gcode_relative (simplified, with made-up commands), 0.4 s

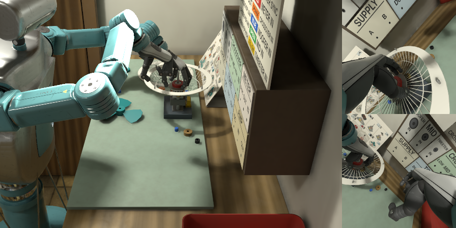R 548 5 1057, 0 -1 -100, 100 8 0, 40, tips 15 9 115, 15 84 117, 6 44 74. L 601 183 941, 0 1 -100, -99 16 0, 49, tips 14 -14 124, 24 -77 125, 7 -81 125. Base. Camera 573 -1144 1671, 1 84 -54, 100 0 1

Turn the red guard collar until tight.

T1 G91 G1 X0.0 Y0.0 Z0.0 A0.0 B0.0 C0.0 S39.3
T2 G91 G1 X20.2 Y37.1 Z0.1 A0.0 B0.0 C0.0 S49.1
T2 M100 (index) -0.9 -2.9 0.9
T2 M100 (middle) 0.3 -0.1 -0.4
